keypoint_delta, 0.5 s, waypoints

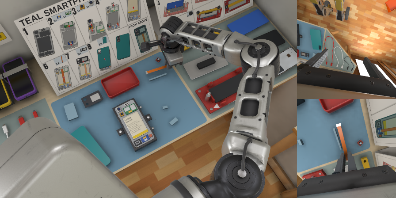R 69 939 540, 0 100 0, -34 0 94, 9. L -373 693 53, 0 100 0, -84 0 -54, 110. Base. Camera 981, 0 92 39, 100 0 0

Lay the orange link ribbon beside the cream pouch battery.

R456490431510500512490500486 L500500500 B500500500
